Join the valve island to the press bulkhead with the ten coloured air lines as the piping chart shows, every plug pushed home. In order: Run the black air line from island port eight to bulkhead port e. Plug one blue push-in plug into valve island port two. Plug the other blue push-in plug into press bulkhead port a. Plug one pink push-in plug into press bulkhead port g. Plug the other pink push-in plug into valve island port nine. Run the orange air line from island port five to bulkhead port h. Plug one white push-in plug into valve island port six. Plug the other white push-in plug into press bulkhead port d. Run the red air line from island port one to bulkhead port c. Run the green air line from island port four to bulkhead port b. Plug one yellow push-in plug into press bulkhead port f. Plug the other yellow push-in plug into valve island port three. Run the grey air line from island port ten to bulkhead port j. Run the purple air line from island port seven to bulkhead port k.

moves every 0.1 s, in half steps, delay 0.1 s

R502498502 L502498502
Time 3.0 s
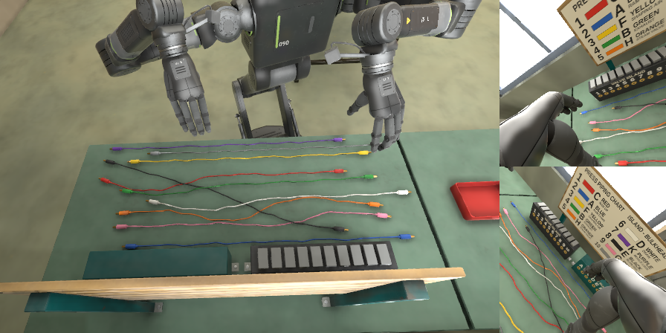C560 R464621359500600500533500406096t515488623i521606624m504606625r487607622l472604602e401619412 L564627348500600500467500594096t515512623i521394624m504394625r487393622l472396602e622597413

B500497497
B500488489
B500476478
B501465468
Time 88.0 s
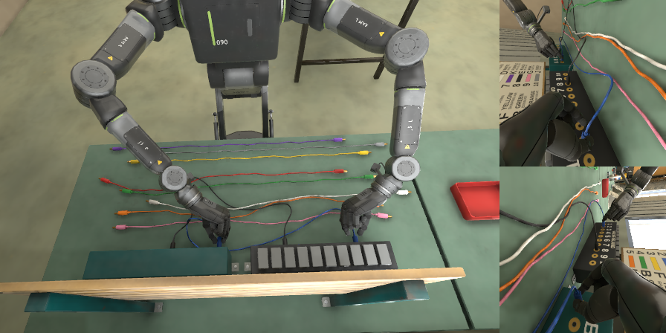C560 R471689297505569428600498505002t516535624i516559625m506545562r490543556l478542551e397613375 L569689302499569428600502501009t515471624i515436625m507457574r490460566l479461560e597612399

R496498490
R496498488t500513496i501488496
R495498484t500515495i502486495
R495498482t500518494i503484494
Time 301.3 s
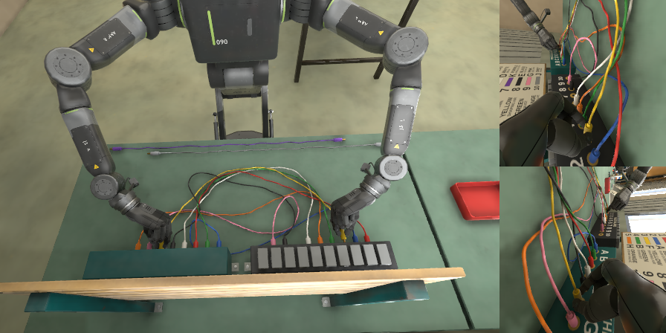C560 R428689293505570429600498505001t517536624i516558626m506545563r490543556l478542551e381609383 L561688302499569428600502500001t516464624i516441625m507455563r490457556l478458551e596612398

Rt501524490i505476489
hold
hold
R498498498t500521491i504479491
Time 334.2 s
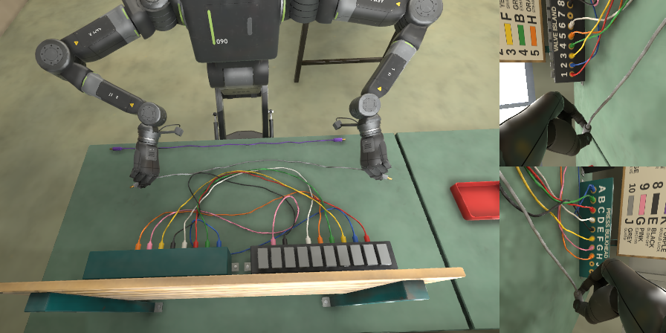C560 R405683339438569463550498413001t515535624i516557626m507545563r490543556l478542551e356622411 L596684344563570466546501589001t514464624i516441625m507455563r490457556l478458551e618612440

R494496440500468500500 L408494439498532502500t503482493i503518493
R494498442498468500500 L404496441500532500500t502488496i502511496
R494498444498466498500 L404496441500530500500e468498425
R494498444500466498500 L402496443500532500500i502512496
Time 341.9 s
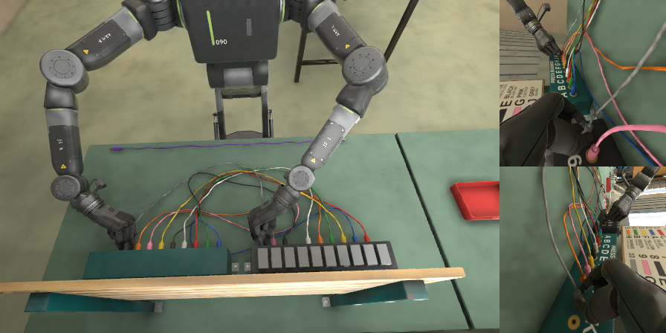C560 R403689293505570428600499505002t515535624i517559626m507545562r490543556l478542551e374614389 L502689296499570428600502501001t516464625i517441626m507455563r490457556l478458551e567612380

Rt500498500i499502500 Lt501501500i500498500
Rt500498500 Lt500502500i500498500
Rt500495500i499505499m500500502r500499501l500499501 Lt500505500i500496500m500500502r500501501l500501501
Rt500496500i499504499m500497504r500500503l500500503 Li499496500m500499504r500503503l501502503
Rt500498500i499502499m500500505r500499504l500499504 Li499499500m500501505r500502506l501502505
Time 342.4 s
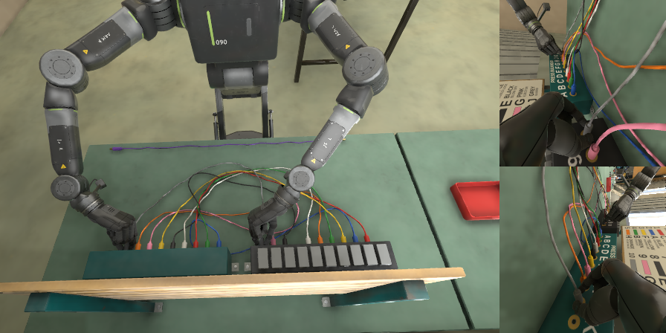C560 R402689293505570428600499505008t515531624i516563626m507545563r490542557l478541552e373614389 L502689296499569428600502501007t516468625i516437626m507455564r490458557l478459552e568612380

Rm500498505r500497504l501497504 Lt499501500m500502507r500500505
R502498506m499500507r500498506l501498505 L502498508r500500503
R501500528 L501502528m500499503r500500502l500500502
R500502548t500502500i500497500m499501505r500500504l501500503 L499504546t500496500i500505500m500500504r500501504l500500504
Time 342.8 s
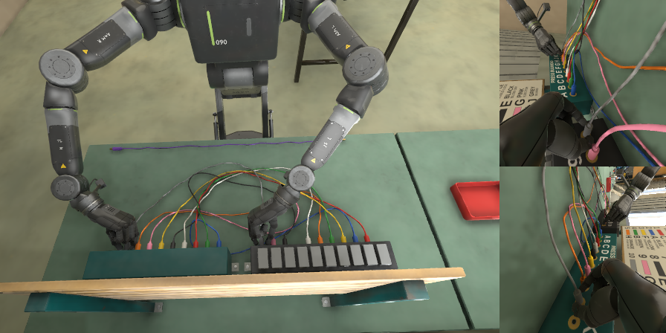C560 R403690293505570428600499505009t515530624i515564625m506542570r490540563l478539557e372613391 L502689297499569428600502501009t515470625i516436626m507457571r491459562l479461556e569612380

R501500538t500504500i500495500m500501503 L501502536t500494500i500507500l500500503
Rl500500501 Lt500494500i500508500
Rt500503500i501495500 L502500498t500494499i501508499
R504500496t500503500i501495500 Lt500494500i501507499
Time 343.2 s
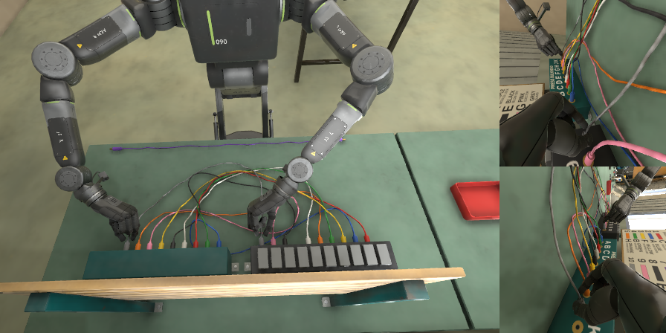C560 R402690299505569428600499505004t515533624i516560625m506543574r490540566l479539559e368612394 L502690302499569428600502501000t515465625i516443626m507457574r491460566l479461559e572614382

Rt500503500i501495500 L500500498t500495500i501507499
R502496498t500503500i500495500 L502498498t500495500i501506499
R500494494t500503500i500495500 L504496492t500492499i500502499
R500494488t500503500i501495499 L504496486t500492498i501506498
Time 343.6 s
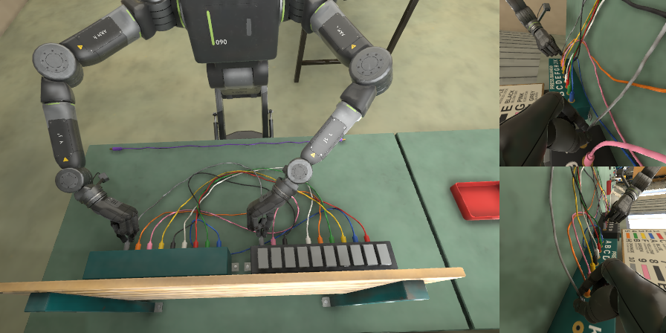C560 R402690299505570428600499505000t515537624i516554626m506543574r490540566l478539560e369612393 L501690302499570428600502501000t515462625i516447626m507457574r491460566l479461559e572613382

R500494486t500504500i501494498 L505496482t501488496i502513496m500500497r499499498l500500498
R501494484i501494498 L507494478t501484493i503519493r500500497
R499494480t499505500i500495499 L507492474t501483493m500500497r500500497l501500497
R499494476t499505500 L507494472m500500497r500500497
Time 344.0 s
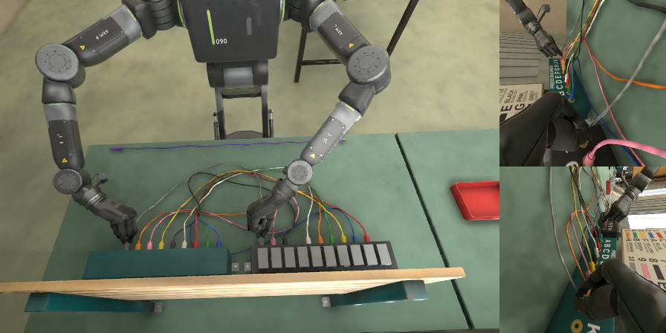C560 R402690298505570429600498505000t516538625i517553626m506543574r490540566l478539560e370613392 L501690301498570428600502500000t516462625i517448626m507457572r490460564l478461558e570613381

R499496474t499502499i500498499 L509496472m500500497r500500497l501499498
R499496472t499508497i501491497m500500499l501500499 L509498470m500500497r500500497l501499498
R499496474498502500500t500513495i502485495m500500497r500500497l501500497 L509498472m500500497r500500497l500500498
Rt500517494i503482493 Lm500500497l500500498
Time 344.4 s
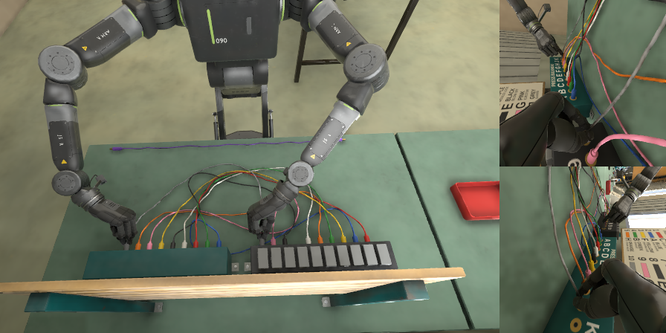C560 R402689296505570429600498506000t517539625i517553626m506543574r490540566l479539559e372614390 L501689299498570429600503500000t519462625i521449626m507457569r490460561l479460555e568612380

Rm500500497r500500497 Lm500500497r500499497l500500498
Rm500500497r500500497l501500498 Lm500500497l500499498
Rm500500497l501500498 Ll500499498
R500496488t500515495i503484494m500500497r500500497l500500498 L506500488t498483494i499515494m500499498r499499499
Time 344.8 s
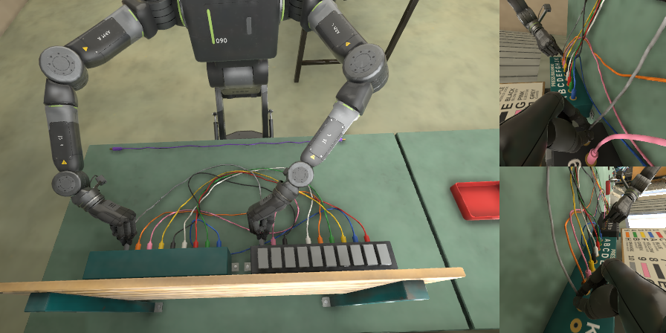C560 R402689296506570429600498506000t517539625i516552626m506544570r490540562l479539556e372614390 L501689299498570429600503500000t519462625i521449626m507456564r491459557l479459552e568612380

R502498504t499514495i502485494m500500497r500500497l500500498 L506502504t498484494i499514494l500499499
R502500512m500500497l500500498 L504504510t498484495i498513495m500499499r499499499
Ri502486495m500500497r500501498l500501498 Lt497483495r500499499
Rt500513496m500500497r500501498 Lr500498499
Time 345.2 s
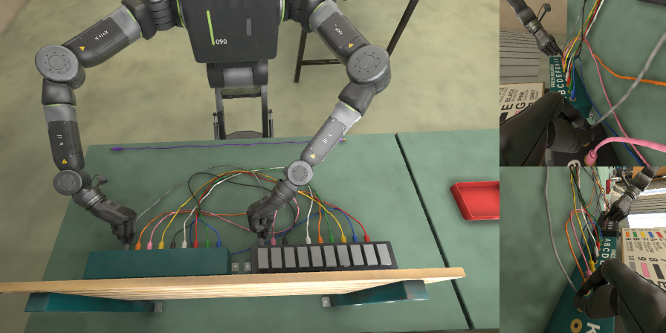C560 R402690297505570428600498505000t517539625i516553626m506544566r490540559l479539554e370613392 L501689300499570428600502501000t518463626i520450625m507455563r490458557l478458551e571613381

Rm500501498l500501499 L508496502i501512495
R502496506t499511496i502488496m500501498r500501499l500501499
Rt499512496
Li502513495
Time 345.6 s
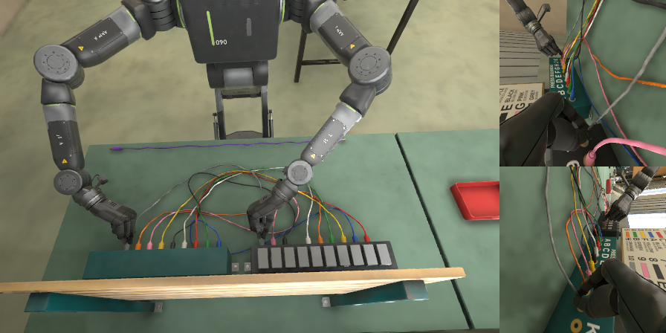C560 R402690297505569428600498505000t517539625i517553626m506545563r490541557l478541552e369613393 L501690300499570428600502501000t516461625i517449626m507455563r490457556l478458551e571613381

R502496506t499507497i501493497m500500502r500500501l500500501 L504496500t500491497i501507497m500500502r500501502l500501501
R502496504t498498499i499503499m500499507r500500504l501498503 L504496498t499502499i499496500m500502507r500503506l500501503
Rt498492499i498513500m500499507r500499508l500499504 Lt499509499i498489500m500501507r500502508l501502507
Rt498492499i498512499m500500506l500499504 Lt499511499i499489499m500500506r500502507l501501504
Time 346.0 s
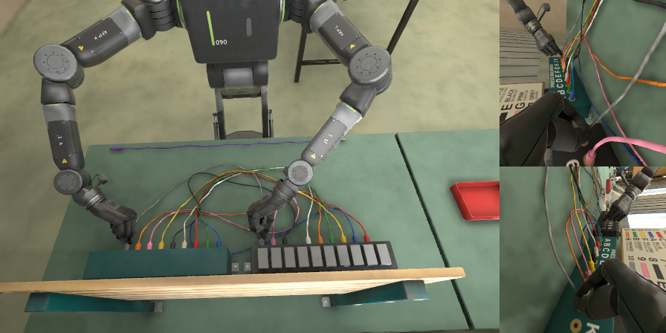C560 R402690297505569428600498505000t516537625i516554626m506544567r491541559l479540554e370613393 L502690300499570428600502501000t516461625i516446626m507457567r490459560l478459553e571613381

Rt499493500m500500506 Lt499510499i499489499m500499504
Ri500502500m500499504r500500502l500500502 Lt500504500i500495500r500500502l500500502
Rt500499500m500500502l500500502 Li499499500m499500502r500500502
R502492502m500500501 L500494504t501499501i500501501m499500502
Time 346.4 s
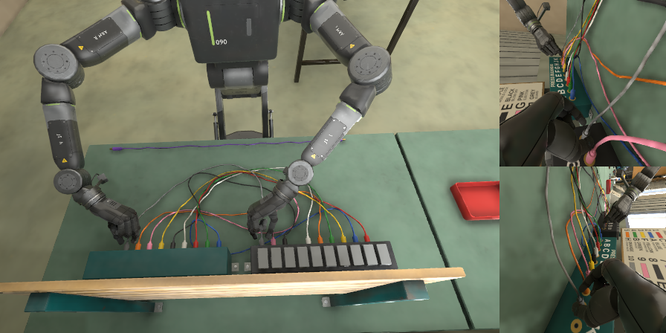C560 R402690297505569428600498505009t515530624i515564625m506543574r491540565l478540557e369612393 L502689300499569428600502501011t515471624i515435625m507456572r490460565l479460557e571613381

R502488506500502500500l501500502 L500488506500498500500t500499500l500500501
R502480512500508500500 L504480512500494500500i500501500m500500501
R499474520500512500500 L507474520500488500500
R497470532500518500500 L517472533500482500500l501501501
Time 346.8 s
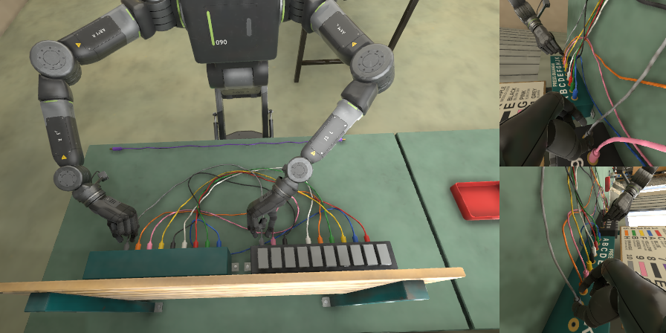C560 R402687298502570428600498501009t515530624i516564626m506543574r491540566l479539559e368611394 L502687301501569428600502504009t515470624i515436626m506456574r490460566l478460559e572611382

R491472546500524500500 L528474547500476500500
R484478560500530500500 L542482561500470500500
R478488571500534500500 L554490574500466500500e565528544
R475494579500536500500 L561496578500464500500e562528548
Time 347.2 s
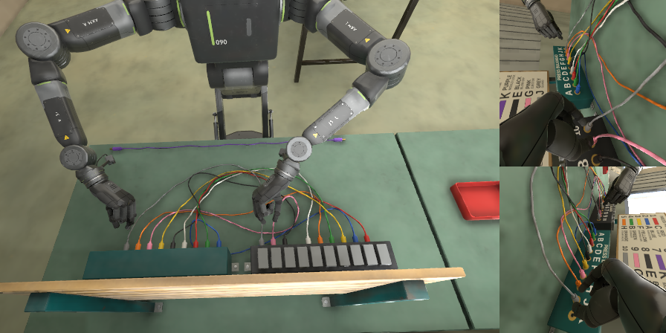C560 R399683308489570429598498483009t515530624i516564626m506543574r491540566l479540559e360605404 L509683312515570430597502523009t515470624i515436625m506456574r490460567l479461560e582613387

R473498581500536500500 L563498580498464500500e558526550
R473500581500538500500 L565500582500462500500e550524548
R473500579500538500500 L565498582500462500500e541518543
R473498579500538502500 L567500582500462500500e537516543
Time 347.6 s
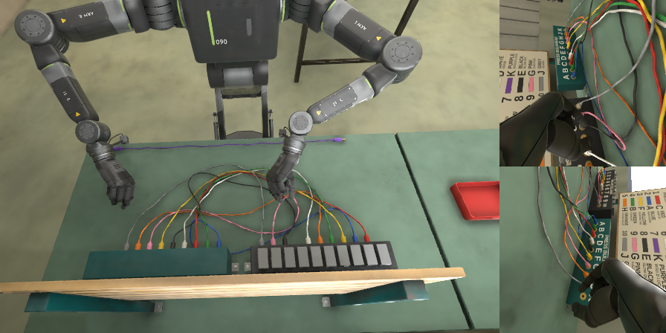C560 R391683328468570436589498454009t515530624i516564626m506543574r491540566l479540559e349608425 L524682331535570437586502550009t515470624i515436625m506456574r490460567l479461560e597619400

R471496579500538502500 L565500580500462500500
R471496579500538500500 L565502580500462500500
R471498579500538500500 L565502580500462498500
R471498577500538500500 L567502580502462498500
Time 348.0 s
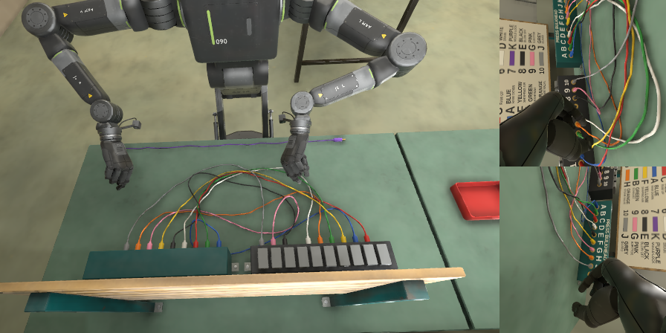C560 R384682345452569447573498431009t515530624i516564626m506543574r491540566l479540559e345610439 L538682349550569448570503572009t515470624i515436625m506456574r490460567l479461560e604623410

R471500577500538500500 L567502580502460498500e523506533
R472502575500538500500 L565504578502462500500e519506533
R472506575500538502500 L566508576502462500500e517510535
R472512575502538502500 L566516576502462498500e515514535
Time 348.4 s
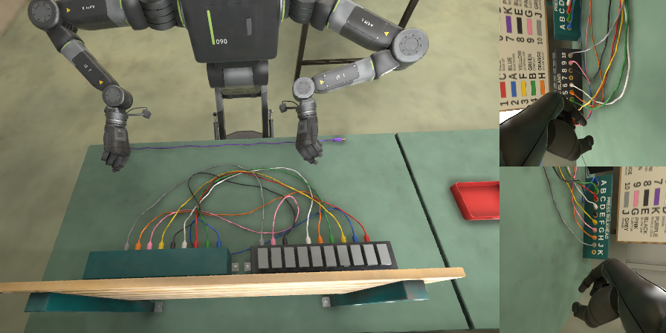C560 R377683361439569462551498414009t515530624i516564626m506543574r491540566l479540559e345611448 L552683366562570464548503588009t515470624i515436625m506456574r490460567l479461560e609624418

R472520573502538500500 L566524574502462498500e511514532
R472532569500538500500 L564534572500462498500
R472540567500538500500 L564542570500462498500
R474538561502536502500 L558542564502466500500
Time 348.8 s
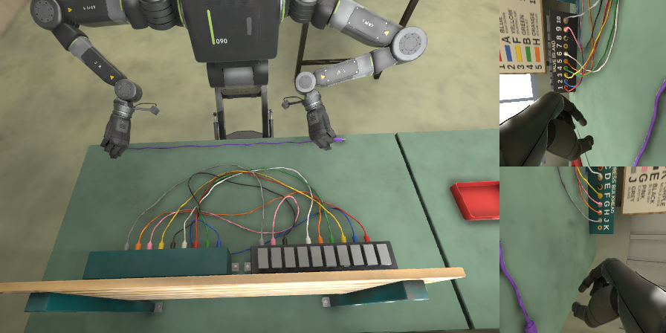C560 R371689377431570479526497404009t515530624i516564626m506543574r491540566l479540559e345611450 L566689382569570482522503597009t515470624i515436625m506456574r490460567l479461560e611628426

R476536555502532502500 L552538558502468500500
R483528543500524500500 L543530545502474498500
R487520530500516500500 L529522531500482498500
R491510516502510500500 L515512517500490500500
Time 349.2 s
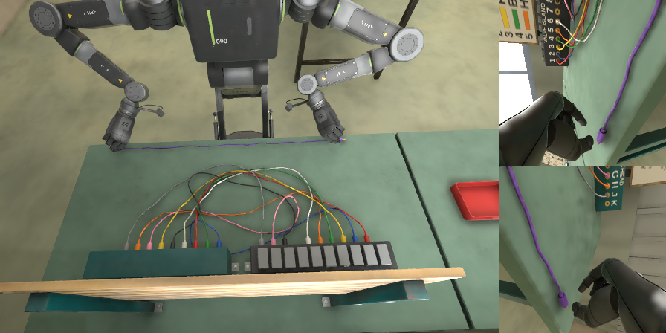C560 R367695387429570491509497400009t515530624i516564626m506543574r491540566l479540559e345612446 L574695392571570495505502600009t515470624i515436625m506456574r490460567l479461560e613629430

R498504506502506500500
hold
R502500498
L502500498
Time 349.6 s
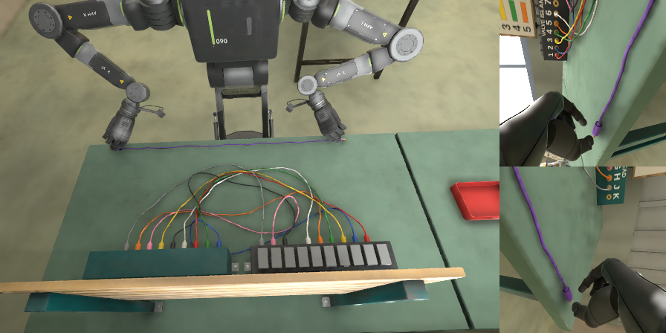C560 R366696388428570494506498400009t515530624i516564626m506543575r491540566l479540559e345612445 L575696394572570497502502600009t515470624i515436625m506456574r490460567l479461560e613630431

hold
hold
R500500496 L500500498
R500502494 L500502496
hold
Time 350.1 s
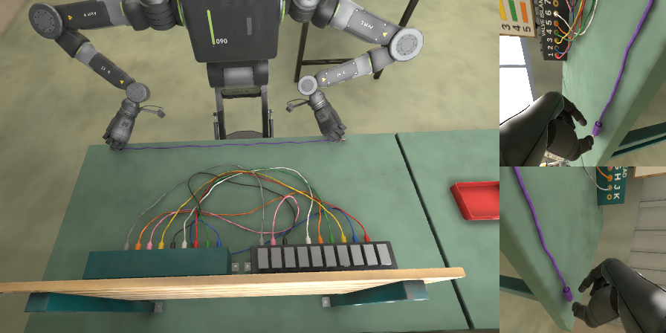C560 R366696388428570494506498400009t515530624i516564626m506543575r491540566l479540559e345612445 L576696394572570497502502600009t515470624i515436625m506456574r490460567l479461560e613630431

L500500496
hold
hold
R500506500500502500500 L500506500502498500500
R500514500500504502500 L498514500502494498500
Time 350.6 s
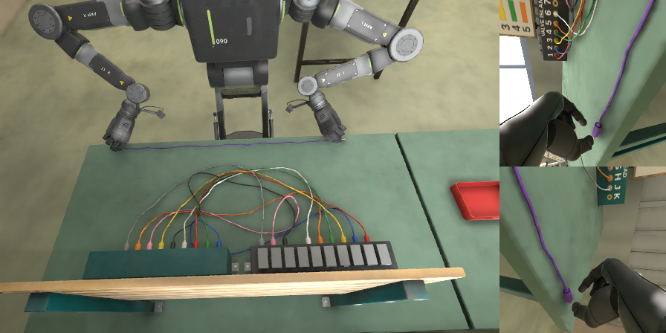C560 R366696388428570494506498400009t515530624i516564626m506543574r491540566l479540559e345612444 L575696394572570497502502600009t515470624i515436625m506456574r490460567l479461560e613630431

R502520498 L498518498
R502520496 L500520498
R500516498 L502516498
R500510500e502508498 L500512500
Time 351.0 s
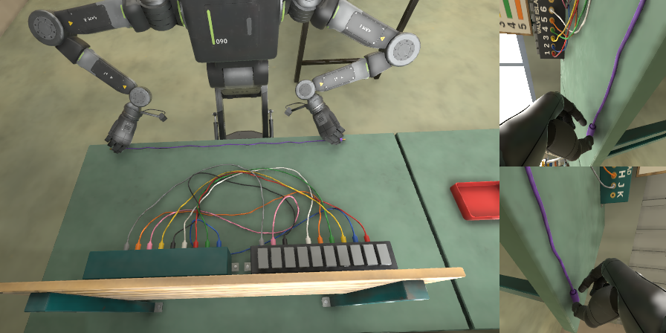C560 R366700388428569496504498400009t515530624i516564626m506543575r491540566l479540559e346614439 L575700394572569499500502600009t515470624i515436625m506456574r490460567l479461560e611633429

L500506500
R500502500t500501501i500497500 Lt500498500i500502500
Rt500504501i500495500 L502502498t500496500i500504500
R502502498t500504500i500494500 Li500504500
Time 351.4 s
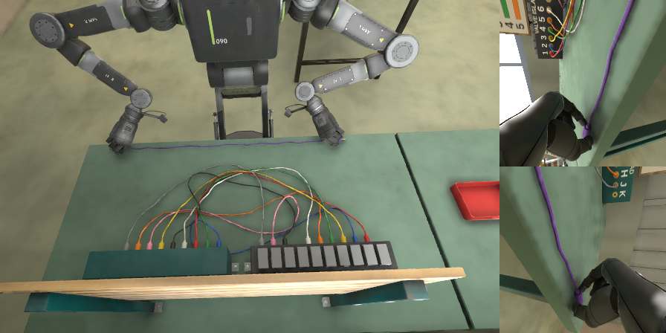C560 R366701388428569496504498400009t515530624i516563626m506543575r491540566l479540559e346615438 L575701394572569499500502600008t515470624i515436625m506456574r490460567l479461560e611633429

Rt501506500i501494500 Lt501496500i501505500
Rt501506500i501494500 Lt501496500i501505500
Rt501504499i501495499 Lt501496500i501506500
Rt502510496i502489495m500500497r499500498l500500498 Lt501497499i501505498r500500499
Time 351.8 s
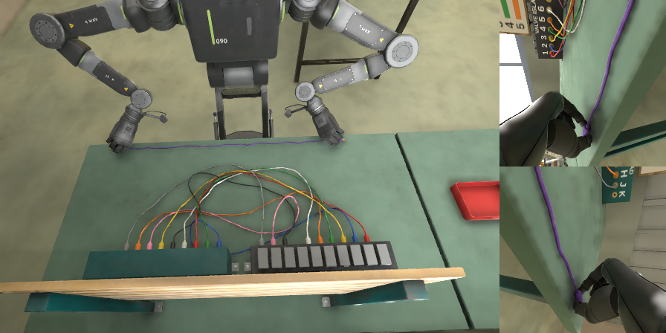C560 R366701388428569495504498400003t514533625i516559627m506543575r491540566l479540559e346615438 L575701394572569499500502600003t514466624i516440626m506456574r490460567l479461560e611633429

Rt502516494i503483493r500500497 Lt501491497i502511496m500500498r500500498l500499498
Rt502518493i503482492m500500497l500500497 Lt502485494i503517493m500500497r500500497l500500497
Rm500500497r500500497 Lt502483494i503517493r500500497l501500497
R500498498t503522491i504478490m500500497r500500497l501501498 L500500500t503479492i504522491m500500497r500500497l501500497
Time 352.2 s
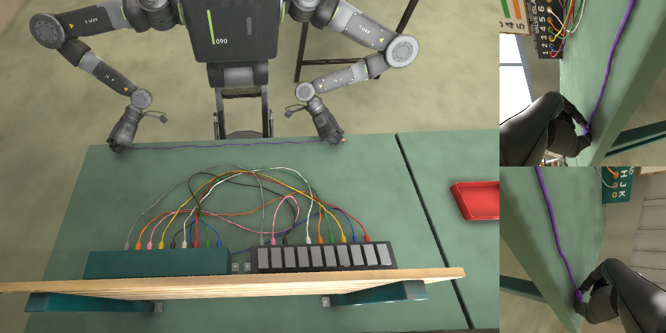C560 R366702388428569495504497400001t514535624i516558625m506544571r491540563l479540557e346615438 L575701394572569499500502600001t515465624i516441625m506456572r490460564l479461557e611633429

R502494496t504523491i505476489m500500497l501501498 L500496498i504523490m500500497r500500497
R502486492502498498500t503520493i504479491m500500497r500500497l500501498e499498520 L498486490500502502500t503478491m500500497r500500497l500500498
R505476484500494500500t502512496i501486495m500500497l500500498 L499476482500506502500t502484495i502516494m500500497r500500497l500500498
R505468470500490500500t502510497i502489496m500500497r500501497l500500498 L497470470500510500500t502490497i499510496m500500497l500500498
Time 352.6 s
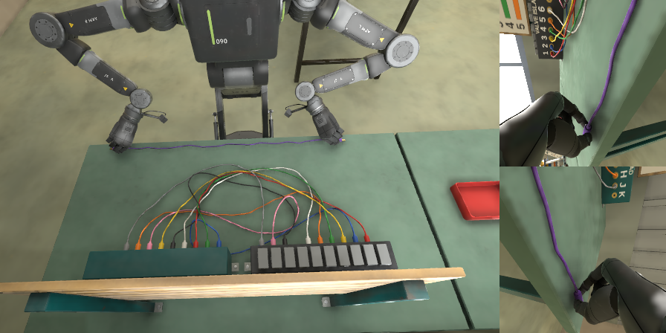C560 R366700387428569495505498400001t514535624i516557625m507544568r491540560l479541554e345614441 L575700392572570498501502600000t514464624i519442626m506456569r490460561l479461555e612632429

R506462450500486500500m500500497l500500498 L494466452500514500500m500500497r500499497l500499498
R506462430500480500500m500500497l500501498 L492464430500518500500t504490497m500500497l500499498
R509464412500476500500t502511497r499501499 L491464412500524500500m500500497e504466488
R509464400500472500500t502514496i502487495m500501498r499501499 L489466400500528500500t503488496i501512496r500499499l500499499e503464484
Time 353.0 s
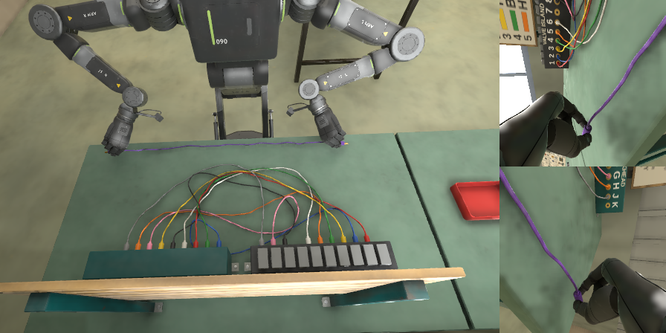C560 R367693378429569488514498401002t514534624i516557625m507544565r491541557l479541552e345613443 L574694384571570492510502600001t514465624i516442625m506456565r490460558l479460552e612628429

R509464394500470500500t502516494i502484494 L489466394500530500500t503486495i502514495m500499498
R507466394500468500500t502519493i503482493r500501499 L487468396500532502500t502483494i502516494r499499499l500499499
R509470398500468498500t503521492i504480492 L485470397500532502500t502481493i503519492r499499499
R513474404498466498500t503523491i504477490r500501499 L479474403500534500500t503479492i504521491
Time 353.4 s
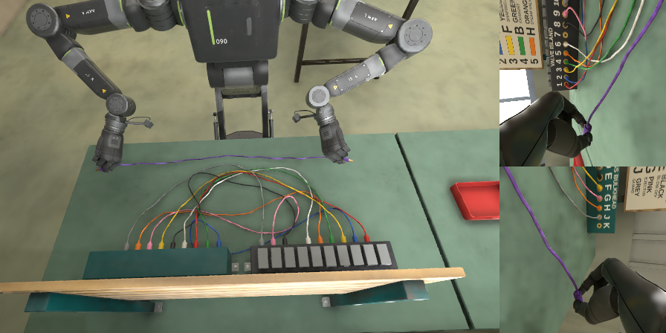C560 R369686353433569472537499407002t514535624i516557625m507545563r490542556l478542551e346612438 L571686359568570476533501594001t515465624i516442625m506455563r490459557l478459551e612621425

R519480409498464500500t503523491i502476489 L469480407498536500500t503477491i504523490r500498499e491486474
R521488415500464500500t506522491 L463490415498536502500e487490470
R525492421500462500500t510522492 L457496419500538502500t503478491e483492465
R526496425500462500500 L452498422500540502500t505478491e481496465
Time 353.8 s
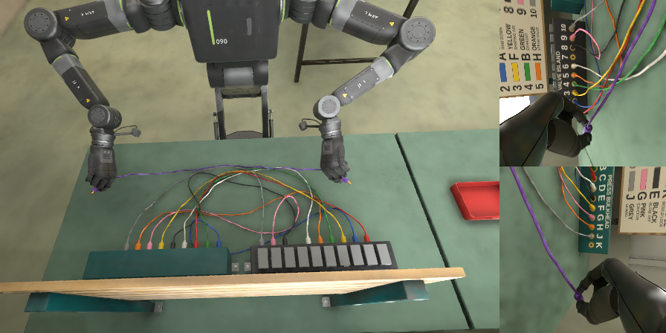C560 R373682336441569458557499418000t509536623i519557626m507545563r490543556l478542551e347612432 L565683341561569461553501585000t514464624i520442626m506455562r490457556l478458551e611619420

R526498427500460500500 L448498424500540502500e477496461
R526498427500460498500t511523491i502477489 L448500426500540502500e475494459
R528498427500460498500 L450500426500540500500t507479491i500523489e471490455
R528498433500462498500 L450500432500540500500e469488455
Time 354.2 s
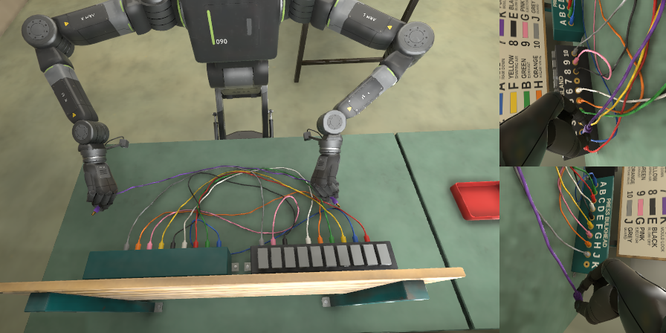C560 R379682319455570444578499437001t513535624i518557625m507545563r490543556l478542551e350612422 L554682324547570446574501567000t513463623i520442626m506455562r490457556l478459551e606618412

R526498441498462500500 L450500440500538502500t508479491e467482455
R524496453498462500500t501521492i503481492 L450500452498538502500
R525496465500460500500t499514496i502488496l500500499 L451500464498540502500
R525496475500460500500t498511497i502491497e536486453 L451500474500540502500
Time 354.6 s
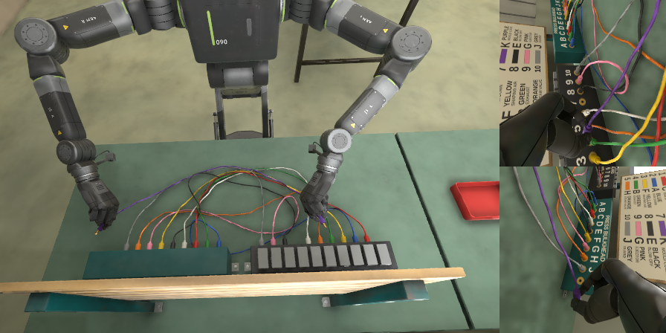C560 R385683306473569433592498461001t520535624i516556625m507545563r490543556l478542551e357604407 L543683310531570435590501544000t515464623i518442625m506455562r490457556l478459551e599614402

R527498481500462500500r500501500e527508463 L451500478500540500500
R523506483500464500500t499512496i502488496e525524465 L453504480500536500500t505484495i500516494
R521508481500466500500t499511496i502489496e527530467 L459506479500532500500t504491497i499510496
R515516484502472500500e527536469 L469514481500526500500
